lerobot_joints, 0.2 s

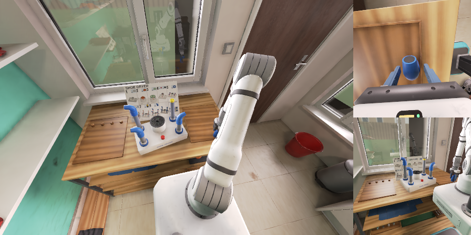R joints 36 42 120 0 18 56, 425 -261 42, 0 0 -100, -100 4 0, 62. Torso joints 521. Base. Head -12 49. Camera 0 134 790, 65 -13 -75, -20 -98 0
{"j1.pos": 35.6, "j2.pos": 41.7, "j3.pos": 119.8, "j4.pos": 0.1, "j5.pos": 18.2, "j6.pos": 56.3, "grip.pos": 56, "t1.pos": 521.3, "forward.pos": 0.0, "left.pos": 0.0, "turn_left.pos": 0.0, "pan.pos": -11.5, "tilt.pos": 48.8}

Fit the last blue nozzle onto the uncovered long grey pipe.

{"j1.pos": 35.6, "j2.pos": 42.7, "j3.pos": 119.7, "j4.pos": 0.1, "j5.pos": 17.1, "j6.pos": 56.3, "grip.pos": 56, "t1.pos": 521.4, "forward.pos": 0.0, "left.pos": 0.0, "turn_left.pos": 0.0, "pan.pos": -11.5, "tilt.pos": 48.8}
